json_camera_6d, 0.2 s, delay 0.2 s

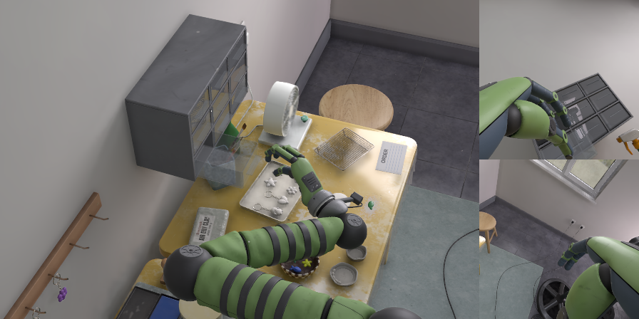R 701 -80 1423, 3 70 71, 48 -63 60, 118, tips 15 -28 141, 23 110 144, 6 110 144. L 87 17 1693, -55 -16 82, 31 88 37, 25, tips 15 -23 146, 28 -62 146, 4 -65 145. Camera 1563, -3 -70 -72
{"right": {"position": [0.701, -0.080, 1.423], "rotation": [-0.876, -0.326, 0.355, 0.481, -0.635, 0.605], "gripper": 0.118, "thumb": [0.015, -0.028, 0.141], "index": [0.023, 0.110, 0.144], "middle": [0.006, 0.110, 0.144]}, "left": {"position": [0.087, 0.017, 1.693], "rotation": [0.775, -0.458, 0.436, 0.307, 0.875, 0.373], "gripper": 0.025, "thumb": [0.015, -0.023, 0.146], "index": [0.028, -0.062, 0.146], "middle": [0.004, -0.065, 0.145]}}

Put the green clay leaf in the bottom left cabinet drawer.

{"right": {"position": [0.700, -0.080, 1.423], "rotation": [-0.876, -0.327, 0.354, 0.481, -0.636, 0.604], "gripper": 0.118, "thumb": [0.015, -0.028, 0.141], "index": [0.023, 0.110, 0.144], "middle": [0.006, 0.110, 0.144]}, "left": {"position": [0.108, -0.016, 1.633], "rotation": [0.855, -0.366, 0.367, 0.373, 0.926, 0.055], "gripper": 0.026, "thumb": [0.015, -0.018, 0.145], "index": [0.024, -0.063, 0.144], "middle": [0.005, -0.064, 0.144]}}
